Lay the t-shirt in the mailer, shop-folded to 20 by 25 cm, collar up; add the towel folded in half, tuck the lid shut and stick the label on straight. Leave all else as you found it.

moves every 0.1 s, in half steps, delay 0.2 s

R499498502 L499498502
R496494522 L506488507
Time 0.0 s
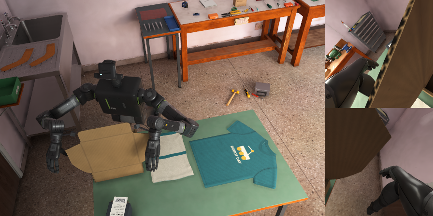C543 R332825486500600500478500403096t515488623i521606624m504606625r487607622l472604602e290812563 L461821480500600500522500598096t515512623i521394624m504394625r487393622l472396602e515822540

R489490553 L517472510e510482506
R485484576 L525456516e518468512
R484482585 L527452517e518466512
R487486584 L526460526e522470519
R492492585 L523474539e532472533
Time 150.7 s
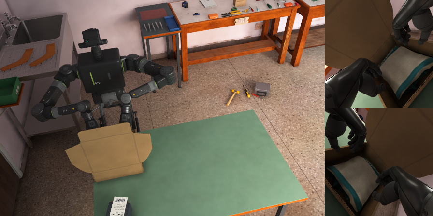C543 R375834538500600500548500412026t515526624i521567625m504568625r488568622l472570609e285801567 L415834546500600499509501600026t515474624i521433626m504433625r487432622l473430609e488772606

R478478489500504492500t500497500i500504500m500503500r500504500l500504500 L495462491494496500500t500503500i500497500m500497500r500497500l500497500
R458458474500508484500t500491500i500509500m500509500r500509500l500509500 L490428480487492499500t500508500i500492500m500491500r500492500l500491500
R443444466501510479500e434478526 L484404473483488498500t500508500i500492500r500492500e483456490
R444448468501510479500e439480529 L484408473483488498500e480456489
R446446467501510479500e444480530 L486406473481488499500e481456491
R448448468499510480500 L488406472481490499500e479460491
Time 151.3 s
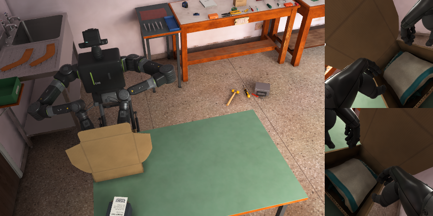C543 R368826533510599499543495410042t515518624i521575625m504576625r488576622l472578610e275797572 L414821542500600491504509600041t515481624i521425626m504425625r487425622l473422609e486765604

R448448468499510480500 L489408474481490499500e480458493
R448448468499510480500 L489408474482490501500
R448448468501510479500 L488408472482488501500
R449450466501510479500 L488410472484488500500
R450452462500512477500 L492408469485490498500
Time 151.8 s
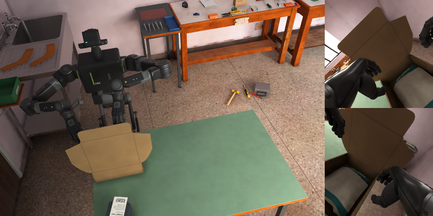C543 R355814525528596497534488407044t515517624i521576625m504576625r488577622l472578610e263794580 L411798534502597476495524597043t515482624i521424626m504424625r487424622l473422609e481755603

R452454459500512475500 L496406468487492497500e472456497
R451454455499512473500 L499404465489492499500
R453454455497512474500 L499404465489492499500
R455456454499512473500 L499406465489494499500
R455458456500512475500 L501406465489494499500
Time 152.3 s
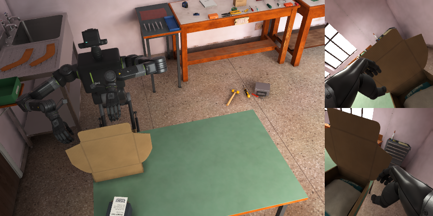C543 R344803515545589494523482404044t515517624i521576625m504576625r488577622l472578610e257792585 L409777526505594466488534593043t515482624i521424626m504424625r487424622l473422609e475747601

R455456456500514475500 L501404465489492499500e462462498
R458458458498514476500 L501410467489492499500e460462498
R475468461499510480500 L503438464491496498500
R495482464500508484500 L506470459493498498500
R510490466500506485500 L508492454
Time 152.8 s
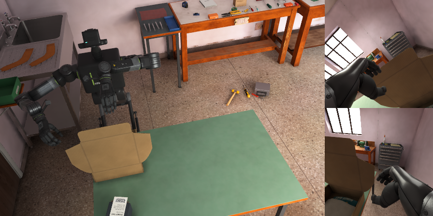C543 R333792503562577488508478403044t515517624i521576625m504577625r488577622l472578610e254792588 L409754516509591459482542589043t515482624i521424626m504424625r487424622l473422609e466738600

R512490466499506488500 L510496454496500499500
R510488466499506488500 L509496456494500500500
R508488469499506488500 L506496459
R506492478499506490500 L504506470
R508496485 L507520480
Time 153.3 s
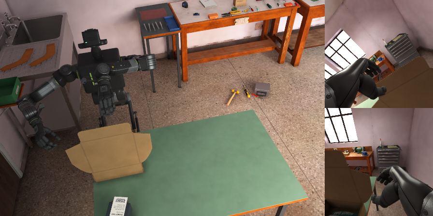C543 R334789494571569484500478403044t515517624i521576625m504577625r488577622l472578610e258794585 L410750505510589456482546587043t515482624i521424626m504424625r487424622l473422609e461739597

R510498491499502498500e508498492 L507528486
R510496491499502498500e508496492 L507528488
R510496491e507498494 L505530488
R508496492499502498500 L505530488
R508496492499502498500 L505530486e500514494
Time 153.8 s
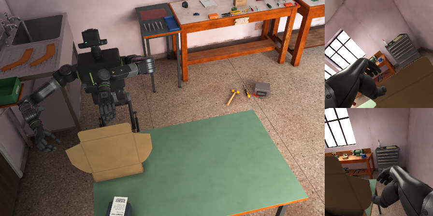C543 R335788489574565482496478403044t515517624i521576625m504577625r488577622l472578610e260794582 L411755498510589455482546587043t515482624i521424626m504424625r487424622l473422609e459743594

R508496492499502496500 L507528486e498510494
R510496491 L505528488
R508498492499500498500 L505526488
R507496496
L504506499
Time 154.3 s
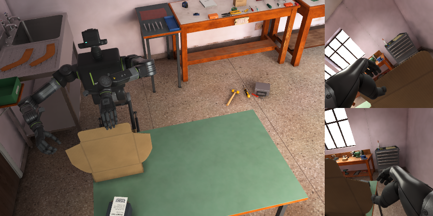C543 R337788486575563481494478403044t515517624i521576625m504577625r488577622l472578610e262795580 L412763494510588455482547587043t515482624i521424626m504424625r487424622l473422609e460746592

L501498504
hold
hold
hold
hold
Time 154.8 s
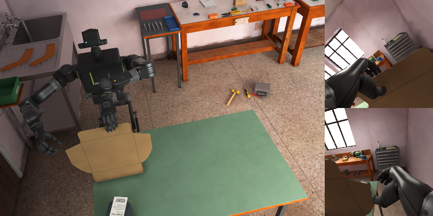C543 R338788485575563481494477403044t515517624i521576625m504577625r488577622l472578610e263795579 L412765493510588455482547587043t515482624i521424626m504424625r487424622l473422609e460747591

R505498503 L503496503
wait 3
Lt500497500i500504500m500503500r500503500l500504500
Lt500495500i500506500m500505500r500505500l500506500
Lt500495500i500506500m500505500r500505500l500506500
Lt500496500i500506500m500505500r500506500l500506500
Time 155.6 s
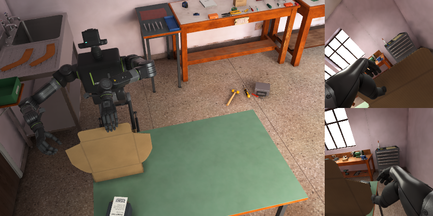C543 R338788485575563481494477403044t515517624i521576625m504577625r488577622l472578610e263795579 L412765493510588455482547587040t515481624i521426626m504426625r487425622l473424609e460747592

Lt500496500i500506500m500505500r500506500l500505500
Lt500496500i500506500m500505500r500506500l500505500
Lt500496500i500506500m500505500r500506500l500505500
Lt500496500i500506500m500505500r500506500l500505500
Lt500496500i500506500m500505500r500506500l500505500
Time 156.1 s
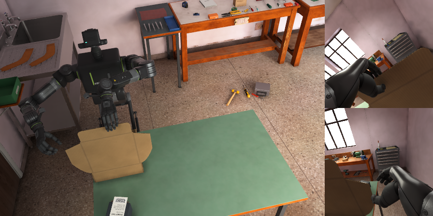C543 R338788485575563481494477403044t515517624i521576625m504577625r488577622l472578610e263795579 L412765493510588455482547587026t515475624i521435626m504433625r487434622l472432609e460747592

Lt500496500i500506500m500505500r500506500l500505500
Lt500495500i500507500m500505500r500506500l500504500
Lt500495500i500507500m500505500r500506500l500504500
Lt500495500m500505500r500506500l500504500
Lt500497500m500505500l500505500
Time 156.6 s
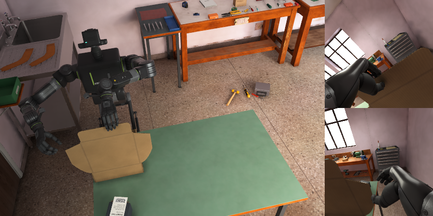C543 R338788485575563481494477403044t515517624i521576625m504577625r488577622l472578610e263795579 L412765493510588455482547587011t515469624i521444626m504441625r487443622l472440609e460747592

Lt500500499m500505500l501505500
Lt500492498i499507498m500501499r500505499l501500500
Lt501483495i499510496m500501498l501501500
Lt502476492i499513495m500502498r501504499
Lt503476491m500503498r501504498
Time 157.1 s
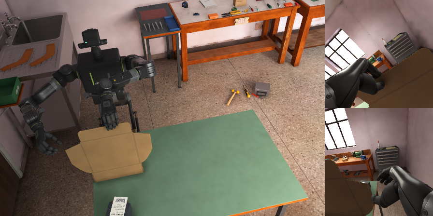C543 R338788485575563481494477403044t515517624i521576625m504577625r488577622l472578610e263795579 L412765493510589455482546587005t515468625i521448626m504448625r487450622l472445609e460747592

Lr501505498l500502499
hold
Lm500501500r501505498
hold
hold
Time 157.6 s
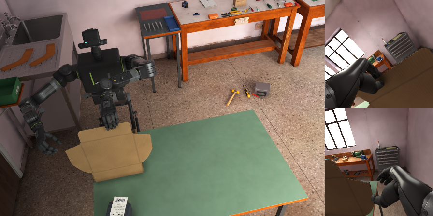C543 R338788485575563481494477403044t515517624i521576625m504577625r488577622l472578610e263795579 L412765493510589455482546587000t515465624i523451625m504450623r487451622l472445609e460747592

hold
hold
hold
hold
hold
hold
Lr502506497
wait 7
L500498515489500499500
L497500526481500497500
L496504532474500495500
L498506532474500495500
L498510530474500495500
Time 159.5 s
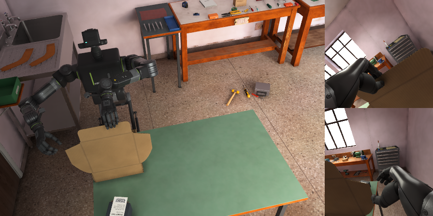C543 R338788485575563481494477403044t515517624i521576625m504577625r488577622l472578610e263795579 L411765496511585448483553583000t515466625i523451625m504450623r488451622l472445609e462747593

L497514528476498494500
L497520526476498496500e513512503
L498524525476500496500
L498530523476500494500
L499532519478500496500m500502499l501501500
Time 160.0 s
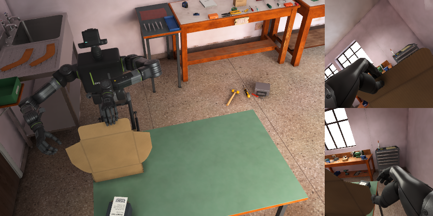C543 R338788486575563481494477403044t515517624i521576625m504577625r488577622l472578610e263795579 L410766502514572432486570570000t515465624i523450625m504450623r488451622l472445609e467750595

L501528512487498497500
hold
hold
L503512497500500500500
Lt503480493i497512495m501503498r501507496
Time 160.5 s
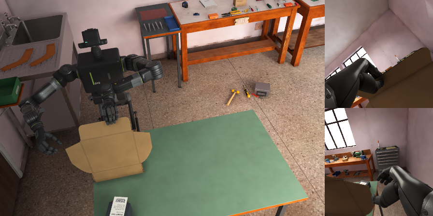C543 R338788485575563481494477403044t515517624i521576625m504577625r488577622l472578610e264795579 L409769506516562423488579561000t515463624i523451625m504449624r488450622l473446609e469753595

hold
hold
L501508502494500500500
L498506507487500497500
L496510509482498496500e498510494
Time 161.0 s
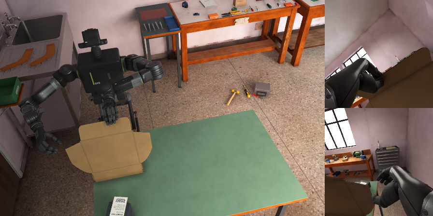C543 R338788485575563481494477403044t515517624i521576625m504577625r488577622l472578610e264795579 L409769506516560422488580559000t515463624i523451625m505449623r487450622l473446609e470754594

L498514509480498495500e494512491
L498516507480498495500
L498516507480500495500
L500516506480500495500
L499518504480500495500
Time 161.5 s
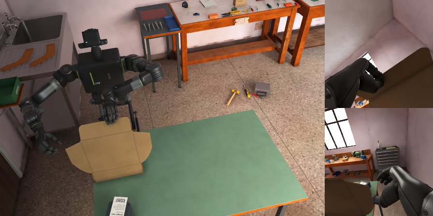C543 R338788485575563481494477403044t515517624i521576625m504577625r488577622l472578610e264795579 L409770507518548414491588547000t515464624i523451625m505449623r487450622l473446609e469756594

L499518504481500497500
L499518504481500497500
L499518504478498496500e488520487
L501518502480498495500
L501518502480500495500
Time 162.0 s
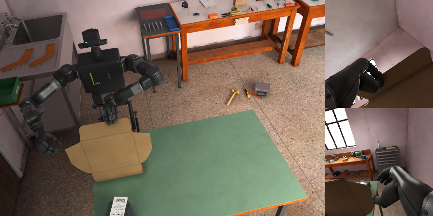C543 R338788485575563481494477403044t515517624i521576625m504577625r488577622l472578610e264795579 L409773508519530407494595530000t515463624i523451625m505449623r487450622l473446609e469762591

L501518502481500497500
L501518502480498495500
L500516500480498495500
L500518500480500495500
L500516500481500497500e487520489
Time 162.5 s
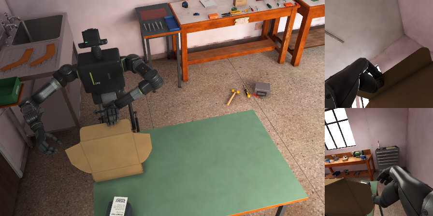C543 R338788485575563481494477403044t515517624i521576625m504577625r488577622l472578610e263795579 L409776509520515403498599515000t515463624i523451625m505449623r487450622l473446609e467766589

L502512499487500497500e487514491
L502506499e490504494
hold
hold
hold
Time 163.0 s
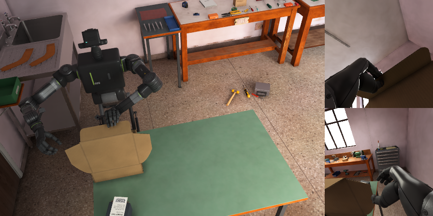C543 R338788485575563481494477403044t515517624i521576625m504577625r488577622l472578610e263795579 L408777509520504402500600504000t515463624i523451625m505449623r487450622l473446609e465769587

L502506501494498500500
L502512501485498498500e492532492
L502516501481498497500e496544493
L502516499480500495500t504480492r502508496e492544492
L502514499480500495500e492538494
L502514499481500497500e490538494
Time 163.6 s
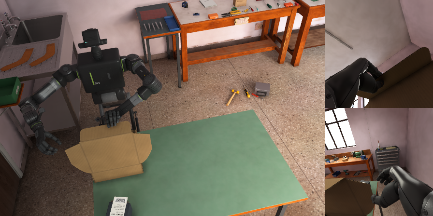C543 R338788485575563481494477403044t515517624i521576625m504577625r488577622l472578610e263795579 L408779509520494402501600494000t516463624i523451625m505449623r487450622l473446609e464775586

L501514502482498496500e490538494
L502514501482498496500e488538495
L502514499482498496500e489536497
L501514498481500497500e487536497
L502514499481500497500e487536497
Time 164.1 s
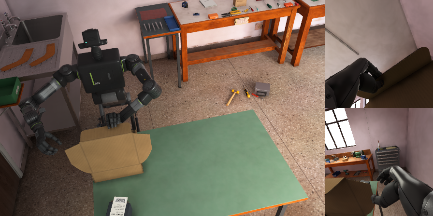C543 R338788485575563481494477403044t515517624i521576625m504577625r488577622l472578610e263795579 L408781509519478404505598479000t516463624i523451625m505449623r488450622l473446609e462783585

L502514499482500496500e487536497
L503512497482498496500e484534496
L503512497482498496500e482534496
L503514497482500496500e481536497
L503512497482500496500e481532499
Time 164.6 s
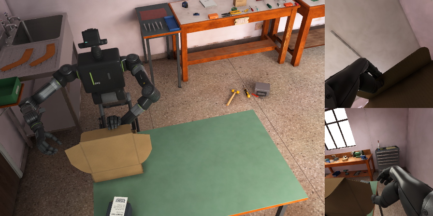C543 R338788485575563481494477403044t515517624i521576625m504577625r488577622l472578610e263795579 L408784509518465408507594466000t516463624i523451625m505449623r488450622l473446609e460790585

L502508499e485524498
hold
hold
L502500501
Lm500504498r501507496
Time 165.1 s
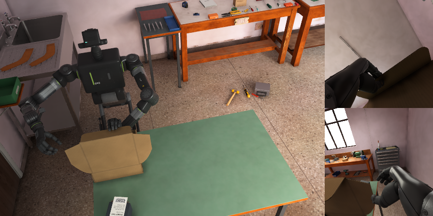C543 R338788485575563481494477403044t515517624i521576625m504577625r488577622l472578610e263795579 L408786508518455412510589456000t516463624i523451625m505449623r488450622l473446609e457796585

L502498501502500501500t502490497i498506498m500502499r500504498
L501496504507500502500t500501500i500499500m500499500r500500501
L502494506511498503500r500499500l500499500e517506508
L502492506511498503500t500502500i500499500m500498500r500499499l500498500
L502492506513500503500t500502500i500499501m500498500r500498499l500497500
L502492506513500503500t500503500i500499501m500498500r500498499l500497500
